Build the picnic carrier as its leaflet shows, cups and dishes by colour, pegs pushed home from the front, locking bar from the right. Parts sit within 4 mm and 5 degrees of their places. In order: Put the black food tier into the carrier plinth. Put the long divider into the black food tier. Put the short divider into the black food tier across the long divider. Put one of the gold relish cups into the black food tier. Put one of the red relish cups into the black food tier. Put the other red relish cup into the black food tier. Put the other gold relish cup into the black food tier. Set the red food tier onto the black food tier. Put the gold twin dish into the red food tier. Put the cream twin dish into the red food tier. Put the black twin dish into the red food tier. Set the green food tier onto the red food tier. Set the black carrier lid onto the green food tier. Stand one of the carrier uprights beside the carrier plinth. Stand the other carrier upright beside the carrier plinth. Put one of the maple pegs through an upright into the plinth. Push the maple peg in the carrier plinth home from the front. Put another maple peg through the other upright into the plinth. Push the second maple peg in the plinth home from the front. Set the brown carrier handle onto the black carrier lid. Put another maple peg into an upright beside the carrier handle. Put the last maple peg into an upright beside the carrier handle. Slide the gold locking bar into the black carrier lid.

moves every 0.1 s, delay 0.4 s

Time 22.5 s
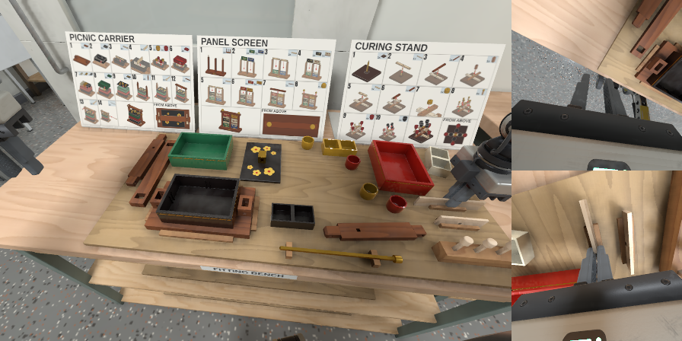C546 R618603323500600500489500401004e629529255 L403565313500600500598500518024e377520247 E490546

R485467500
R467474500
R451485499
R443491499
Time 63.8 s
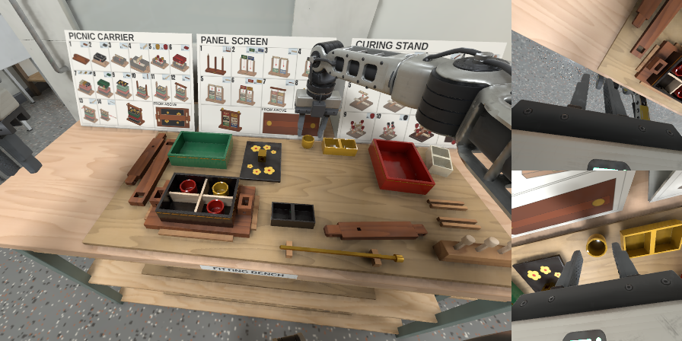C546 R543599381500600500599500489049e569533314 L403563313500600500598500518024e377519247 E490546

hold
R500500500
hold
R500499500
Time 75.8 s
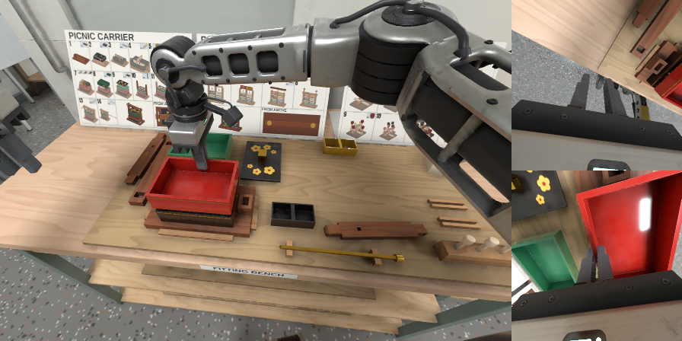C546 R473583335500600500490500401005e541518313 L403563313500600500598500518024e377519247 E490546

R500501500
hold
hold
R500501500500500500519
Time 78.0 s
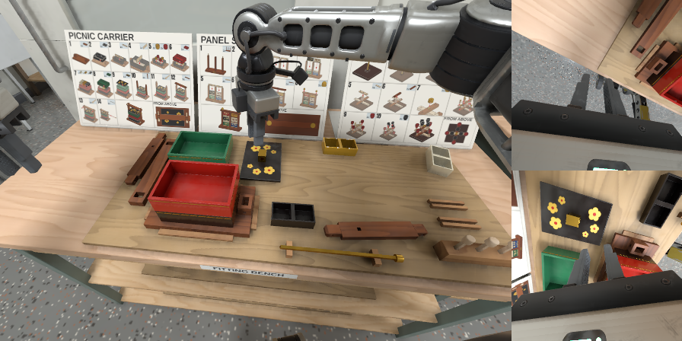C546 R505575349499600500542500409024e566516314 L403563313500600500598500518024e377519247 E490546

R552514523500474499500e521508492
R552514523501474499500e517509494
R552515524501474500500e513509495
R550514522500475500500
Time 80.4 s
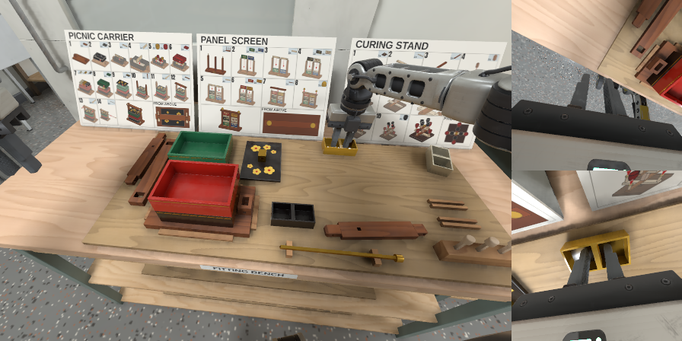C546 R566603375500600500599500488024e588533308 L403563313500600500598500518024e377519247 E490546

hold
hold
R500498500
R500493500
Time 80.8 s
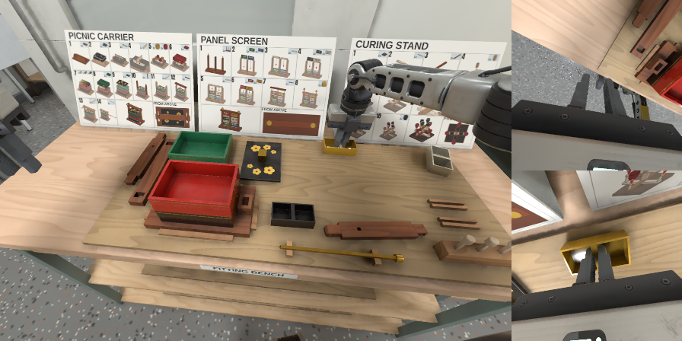C546 R566603375500600500599500488007e588533308 L403563313500600500598500518024e377519247 E490546

R499485499500501500500
R494473497500503501500
R487463493500507501500
R473463484500514500500
R460469477500520500500
R453473473499524500500e497481500
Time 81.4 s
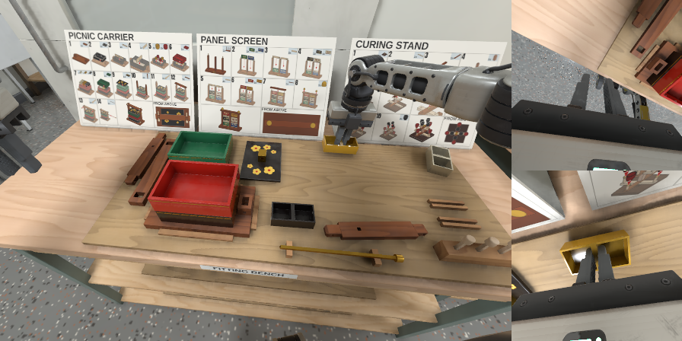C546 R566599375500600500599500487007e589530308 L403563313500600500598500518024e377519247 E490546

R451475472499525500500e492484503
R449480472499525500500e487487505
R448486471500525501500
R448492470500525500500
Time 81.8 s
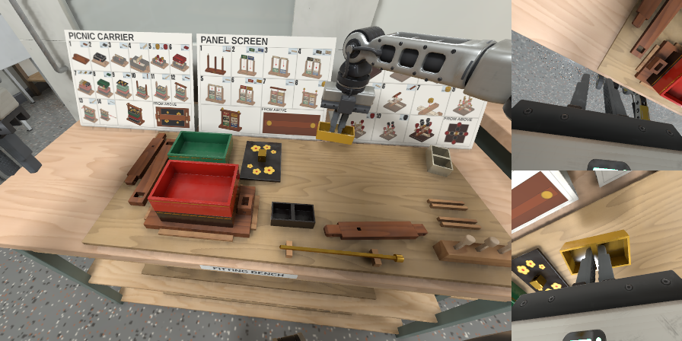C546 R555585369500600501595501469007e591524307 L403563313500600500598500518024e377519247 E490546

R448496470499525500500
R447499470499525501500
R446500470500525501500
R447500470500525500500
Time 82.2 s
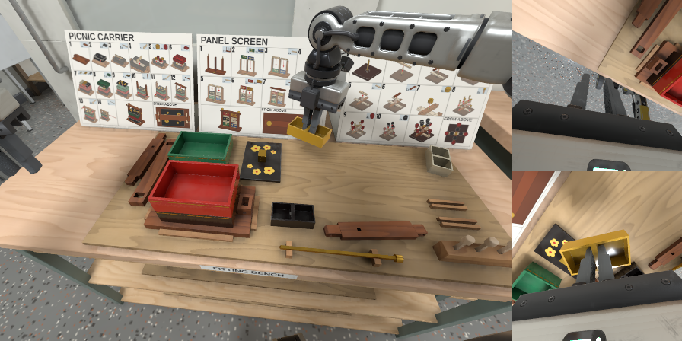C546 R530576355500600501574501432007e584517309 L403564313500600500598500518024e377520247 E490546

R447500470500525500500e460494506
R447500471500525501500e458494504
R448500471500525501500e457494501
R453500473500522500500
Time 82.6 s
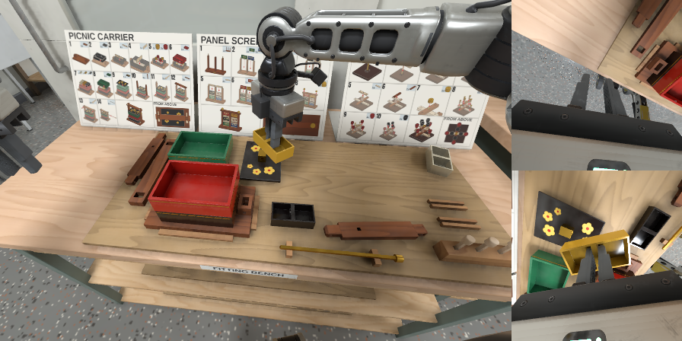C546 R509575343500600500548500412007e574516312 L403563313500600500598500518024e377519247 E490546

R459500477500519500500
R470499484500514501500
R482500490500509501500
R492500496
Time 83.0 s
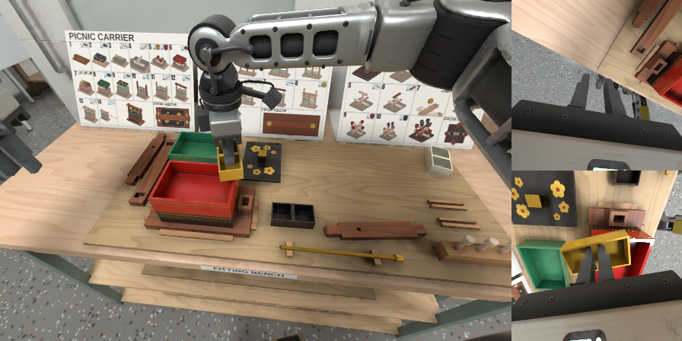C546 R486576330500600500512500401007e556514314 L403564313500600500598500518024e377520247 E490546

hold
hold
R501500500
hold
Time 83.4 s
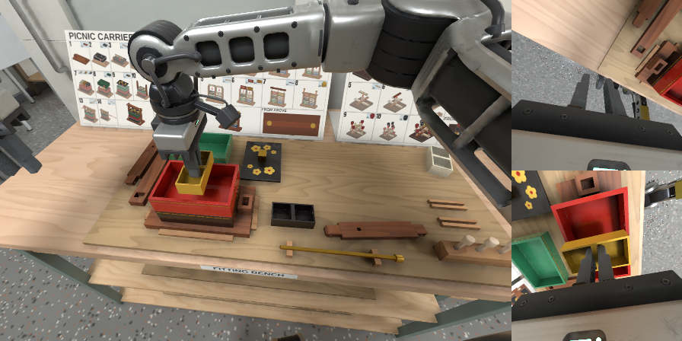C546 R472575323500600500490500400007e543513313 L403564313500600500598500518024e377520247 E490546

R501504500
R501508500
R501510500
R500510500
R500514500
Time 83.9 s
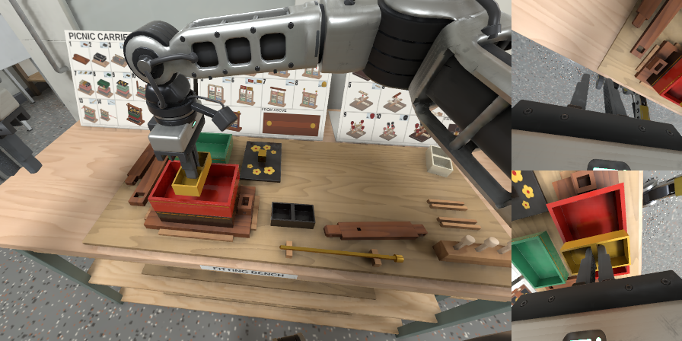C546 R472576322500600500490500401007e543513313 L403564313500600500598500518024e377520247 E490546

R500517500
R500517500
R500514500
R500509501
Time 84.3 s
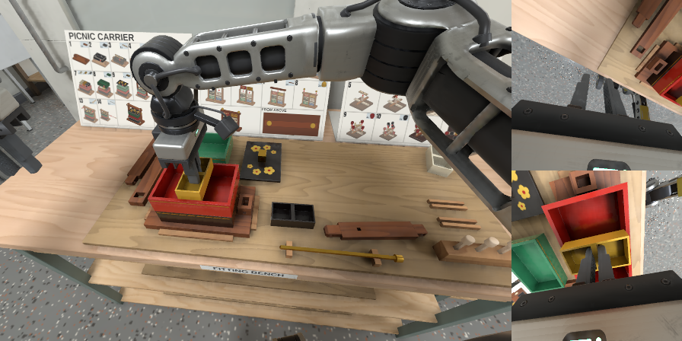C546 R472580322500600500490500401007e543515313 L403564313500600500598500518024e377520247 E490546

R500505500
R500502500
hold
hold
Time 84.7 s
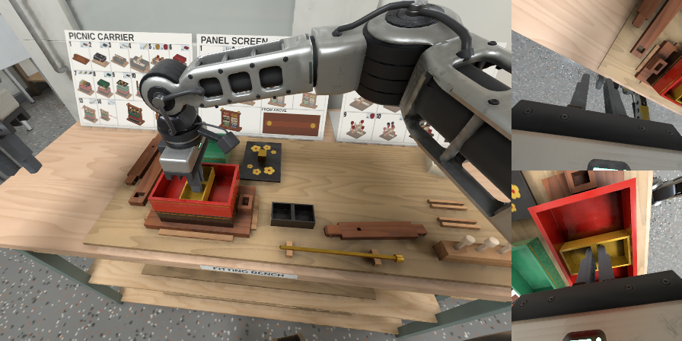C546 R472587322500600500490500401007e542519314 L403564313500600500598500518024e377520247 E490546

R500501500500500499517
hold
R500501500500500500500
hold
R500496500
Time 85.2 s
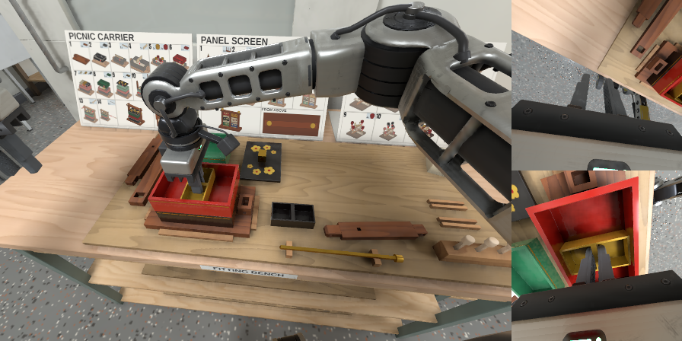C546 R472588323500600500490500401007e542519314 L403564313500600500598500518024e377520247 E490546

R500489500
R502478500
R504465501
R517467504500501501500
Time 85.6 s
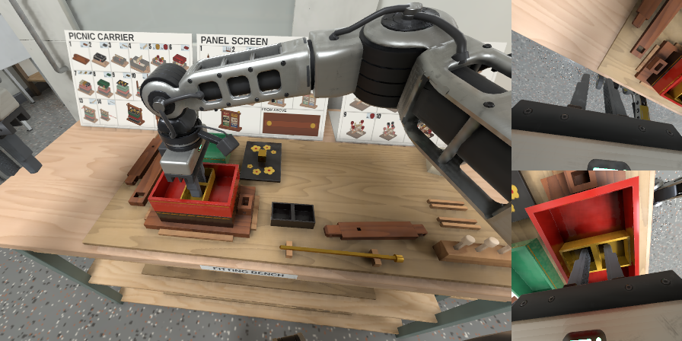C546 R472588323500600500490500401024e542519314 L403564313500600500598500518024e377520247 E490546

R539482509500503500500
R555497513500504500500
R560504515500504500500
R560507514500504500500e555502494
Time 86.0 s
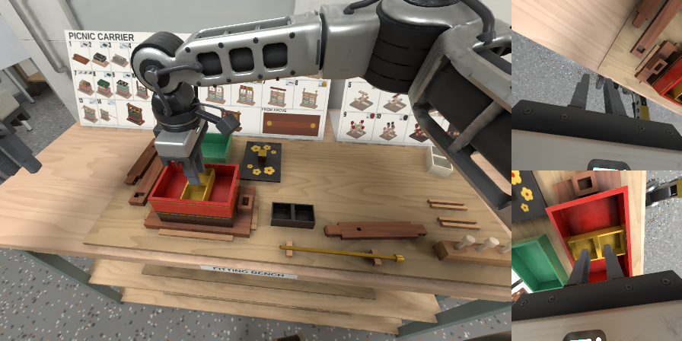C546 R473576323500600500490500401024e543515313 L403564313500600500598500518024e377520247 E490546

R560508514500504500500e552503490
R560508514499504499500e551504486
R560507514499504499500e548506483
R560507514500503499500e545506480
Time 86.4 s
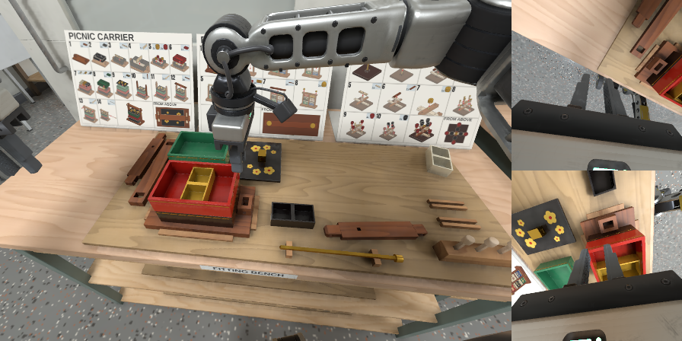C546 R497575328499600501484500401024e564512313 L403564313500600500598500518024e377520247 E490546

R560508515500503500500e543507477
R560508515500504500500e539509476
R560507515500504499500e535508475
R560507514500504499500e529507476
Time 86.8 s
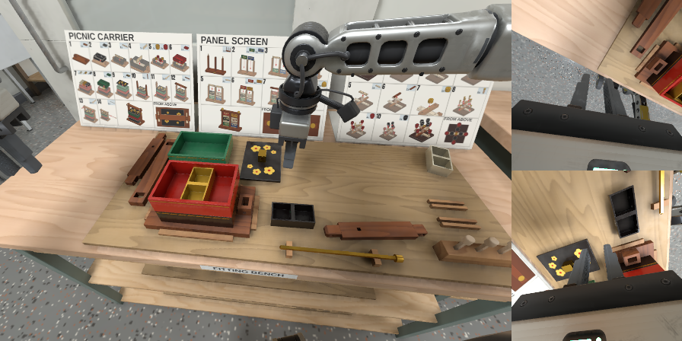C546 R527579335500600500478500403024e592515305 L403564313500600500598500518024e377520247 E490546

R560508514500504499500e526507476
R560508514500504500500e521507479
R560508514500504500500
R560507515500504499500
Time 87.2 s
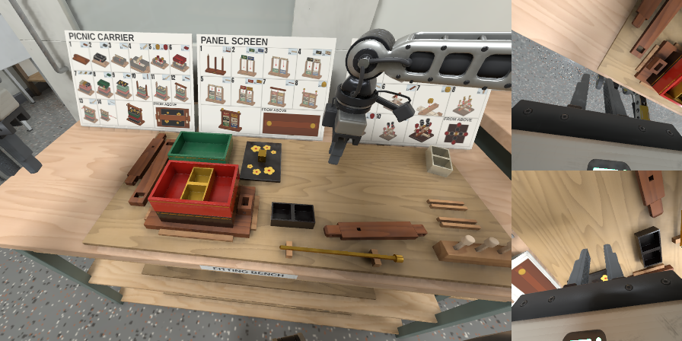C546 R550582341499600500473500404024e604518297 L403564313500600500598500518024e377519247 E490546

R560507515500504499500
R560507514500504500500
R560507514501504500500
R559508514501504499500
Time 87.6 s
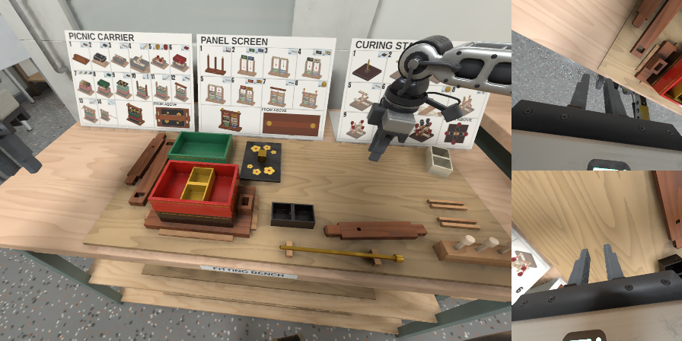C546 R577585347499600500467500406024e614521287 L403564313500600500598500518024e377520247 E490546

R559508515500504499500
R557507515500504500500
R551506513500503500500e486501517
R540505510501502499500e487502517
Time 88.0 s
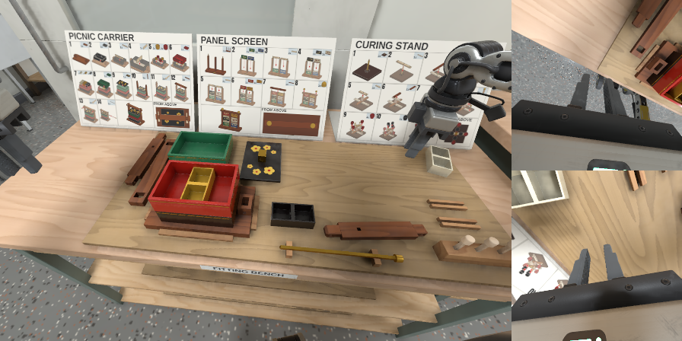C546 R604588353499600500461500408024e618524283 L403564313500600500598500518024e377520247 E490546

R526502508501502499500
R514502504
hold
hold
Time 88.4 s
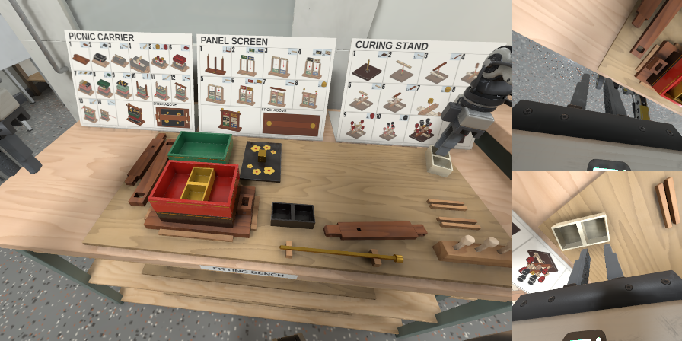C546 R629591359499600500456500410024e613526289 L403563313500600500598500518024e377519247 E490546

R500500501
hold
hold
R500506500
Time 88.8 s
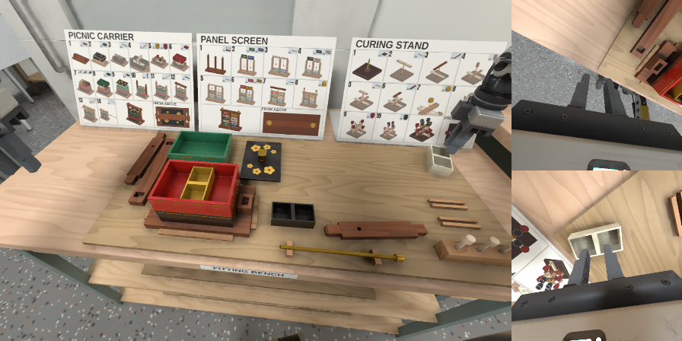C546 R633592360499600500455500411024e611527292 L403563313500600500598500518024e377519247 E490546

R500513500
R500519500
R500523501
R499519501
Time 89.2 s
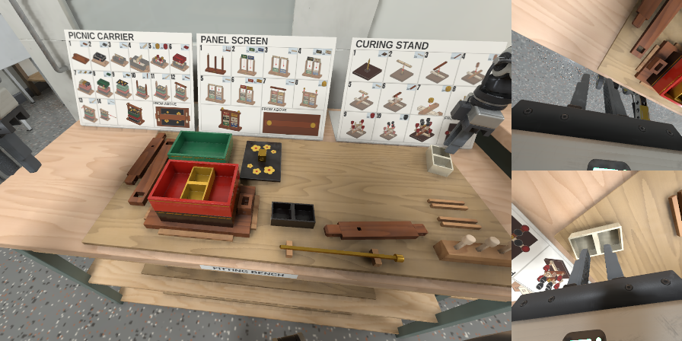C546 R633593360500600500455500411024e610527292 L403563313500600500598500518024e377519247 E490546

R500512500
R500506500
R500503500500500500476
hold
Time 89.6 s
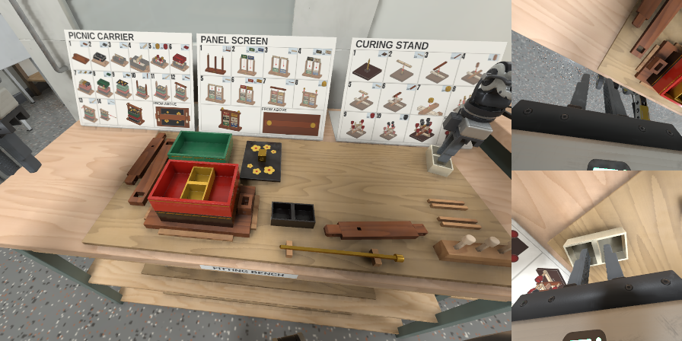C546 R633601360500600500455500411024e609531294 L403563313500600500598500518024e377519247 E490546

hold
hold
R500499500
R500493500
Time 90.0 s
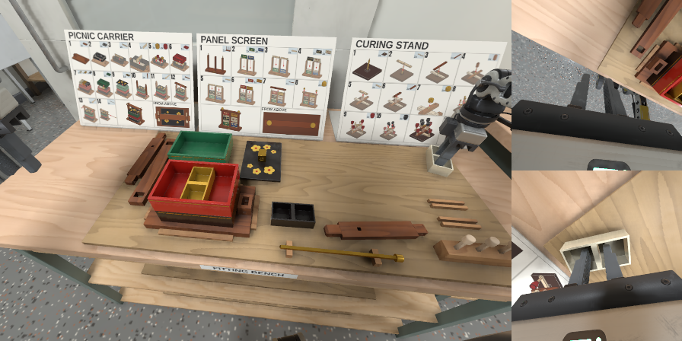C546 R633603360500600500455500411008e608532294 L403563313500600500598500518024e377519247 E490546

R498486500
R488478497500499500500
R475473494500498500500
R461474491500498500500
R450477489500497500500
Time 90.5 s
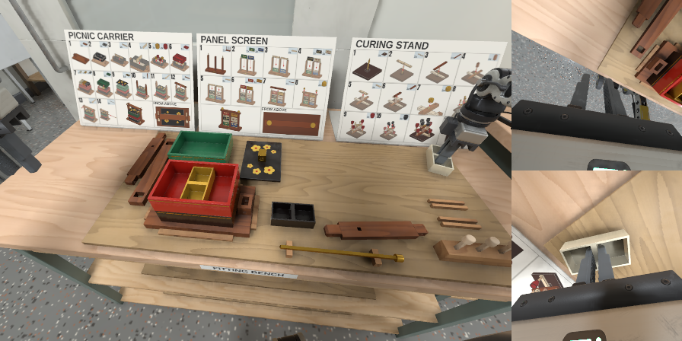C546 R633601360500600500455500411007e609531293 L403563313500600500598500518024e377519247 E490546

R444478488499496500500
R443478488499496501500
R444479488500497501500
R444480488500497500500e497490503
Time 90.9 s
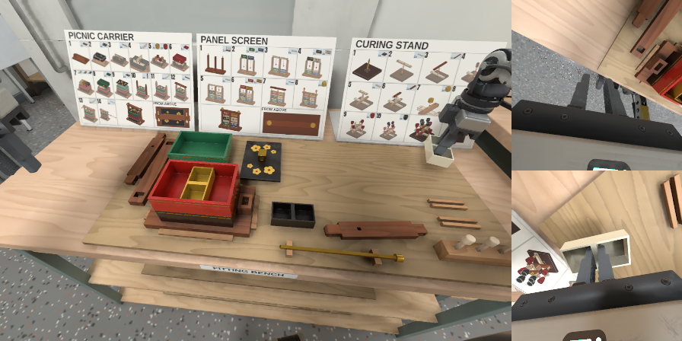C546 R620590357500600501457501410007e616524285 L403563313500600500598500518024e377519247 E490546

R442483488499496500500e493489508
R441486488499496501500e490491512
R441491488499496501500e487493515
R441495487500496501500e484494518
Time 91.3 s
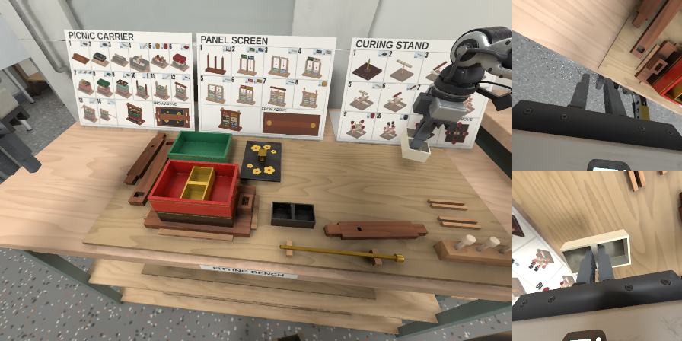C546 R599582353500600501462501408007e617522283 L403563313500600500598500518024e377519247 E490546

R441498487500496500500e480492520
R441500487500497500500
R441500488500497501500
R441499488500496501500
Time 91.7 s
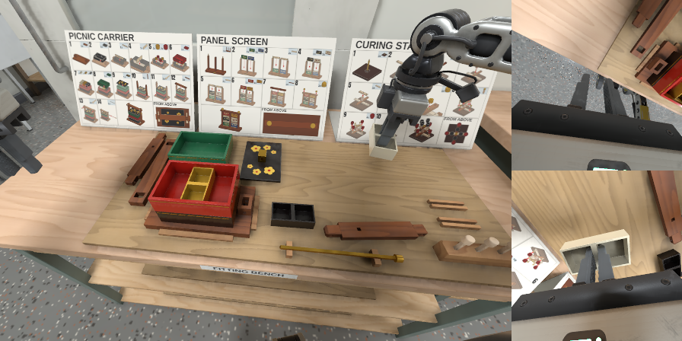C546 R573576348500600500467500406007e613518288 L403564313500600500598500518024e377520247 E490546

R441500487500496500500
R441500487500497500500
R441500488500497501500e458494521
R441500488500496501500e456494518
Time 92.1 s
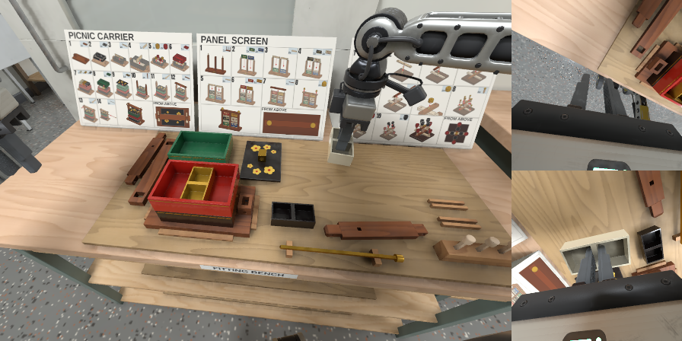C546 R547575342500600500472501404007e603515297 L403563313500600500598500518024e377519247 E490546

R441500488500496500500e452497516
R441500487500497500500e449499513
R441500487500497501500e448499509
R442500488500496501500
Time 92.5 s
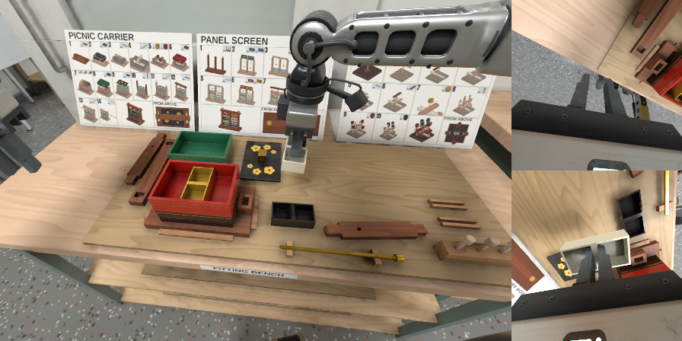C546 R517576336500600500478500402007e581512310 L403564313500600500598500518024e377520247 E490546

R442500488500496500500
R442500488500497500500
R447500489500497501500
R454499490501497501500
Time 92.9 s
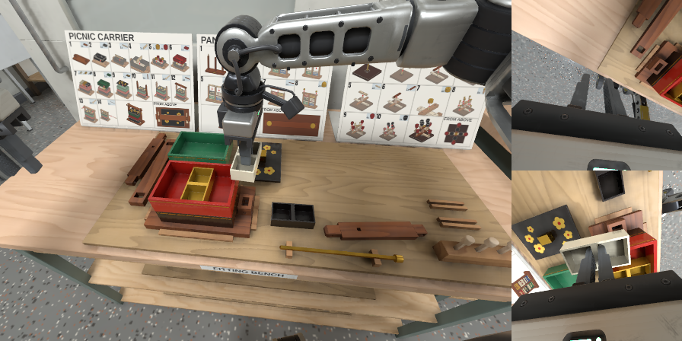C546 R491576330500600500483500401007e558512314 L403564313500600500598500518024e377520247 E490546

R468500493
R481500496500499500500
R492500499
hold
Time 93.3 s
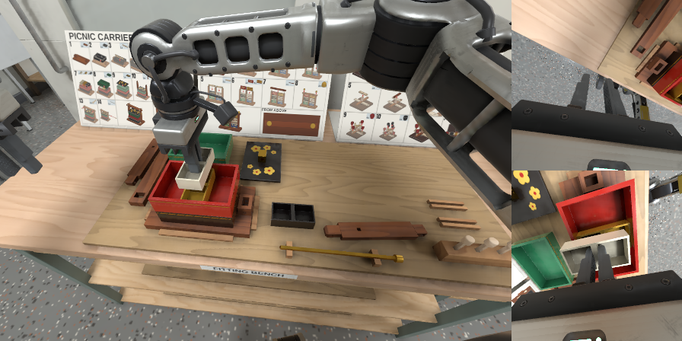C546 R470576326501600499487499401007e540514312 L403564313500600500598500518024e377520247 E490546

hold
hold
hold
R500504501
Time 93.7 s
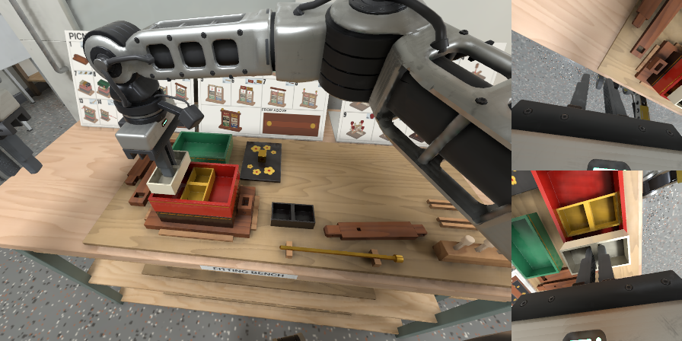C546 R460576324500600500489500401007e530515309 L403564313500600500598500518024e377520247 E490546

R500507501
R500509500500499501500
R500510500
R500514500
R499518500
R499517500
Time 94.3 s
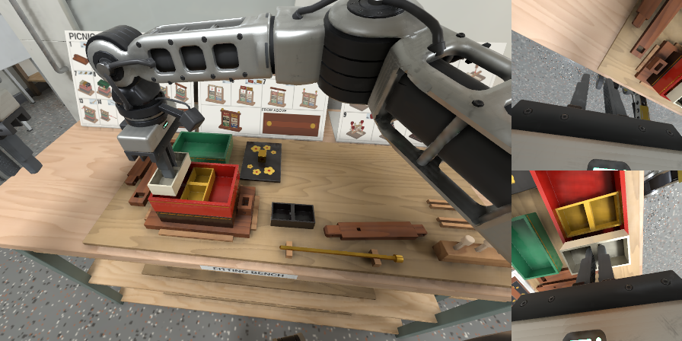C546 R459577324500600500489500401007e530516310 L403564313500600500598500518024e377520247 E490546

R500513500
R500508500
R500505500
hold
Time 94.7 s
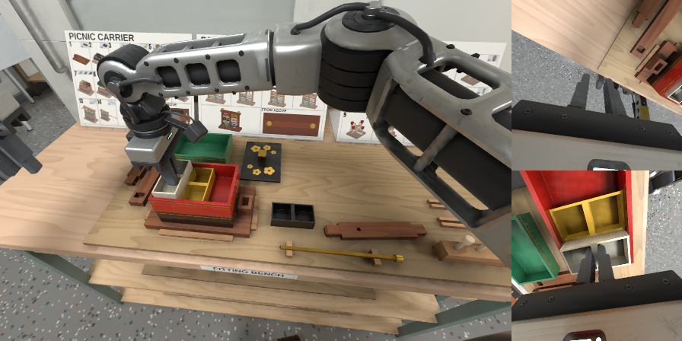C546 R459583324499600500490500400007e530519310 L403564313500600500598500518024e377520247 E490546

hold
R500501500500500500517
hold
hold
